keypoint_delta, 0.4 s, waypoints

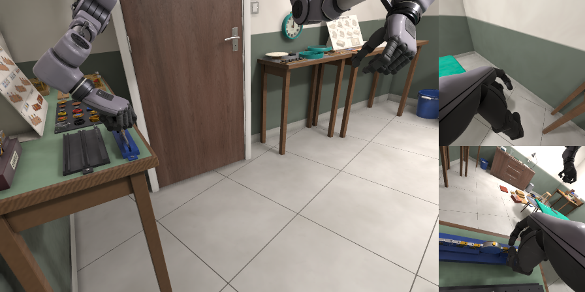R -297 294 681, 0 99 10, 99 -2 12, 0, tips 15 38 108, 21 53 110, 5 44 66, -12 41 59, -27 38 54. L 303 140 586, -63 77 8, 3 -7 100, 32, tips 15 -14 109, 24 -79 111, 5 -43 74, -11 -40 66, -27 -38 59. Base. Camera 1197, -3 47 88, 100 6 0

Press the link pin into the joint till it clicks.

R499500500497500499506499500t500495500i500506500m500500507r500499506l500499505 L500500500500500504500500495t500500500i500500500m500500500r500500500l500500500 B500500500
